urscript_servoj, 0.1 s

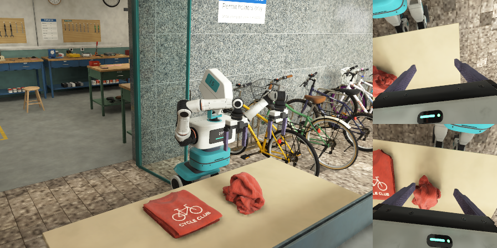R joints 150 24 -122 83 -38 97 -132, 419 -141 1065, 0 0 -100, 2 100 0, 128. L joints 155 41 -126 93 135 -101 41, 394 253 1054, 0 0 -100, 0 100 0, 128. Torso joints 200. Base. Camera 1660 -1395 1741, -77 56 -30, 58 81 2
servoj([2.6114, 0.4108, -2.1269, 1.4439, -0.6639, 1.6901, -2.3029]) # right
rq_move(0) # right
servoj([2.7035, 0.7202, -2.2024, 1.6257, 2.3545, -1.7656, 0.7139]) # left
rq_move(0) # left
set_torso([0.200])
set_base([0.000, 0.000, 0.0000])

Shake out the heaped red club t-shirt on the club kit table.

servoj([2.6111, 0.4118, -2.1517, 1.4232, -0.6668, 1.6743, -2.2138]) # right
set_base([0.000, 0.000, 0.0001])
